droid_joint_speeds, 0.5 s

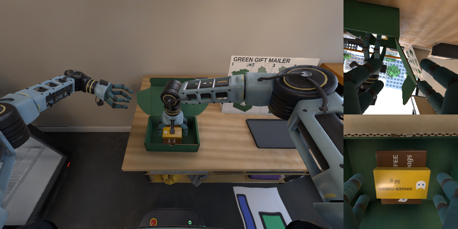R joints 96 12 -111 87 -83 71 163, 463 -4 871, 0 0 -100, 2 100 0, 102, tips 19 -59 131, 19 60 131, -19 59 131, -19 -58 132. L joints 82 41 -103 45 -14 84 -6, 572 203 962, -8 -91 -40, 99 -1 -16, 53, tips 19 35 131, 19 -34 131, -19 -34 131, -19 35 131. Torso joints 683. Base. Head 0 50. Camera 132 1 1379, 64 0 -77, 0 -100 0

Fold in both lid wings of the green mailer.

[0.23, 0.45, 0.10, 0.39, 0.07, 0.10, -0.17, 0.09, 0.000, 0.000, 0.000, 0.000, -0.003, 0.000, 0.000, 0.000, 0.000, 0.000, 0.000, 0.000, -0.10, -0.44, 0.15, -0.79, -0.10, 0.35, -0.06, 0.52, 0.000, 0.000, 0.000, 0.000, 0.000, 0.000, 0.000, 0.000, 0.000, 0.000, 0.000, 0.000, 0.001, 0.000, 0.000, 0.000, 0.00, 0.00]
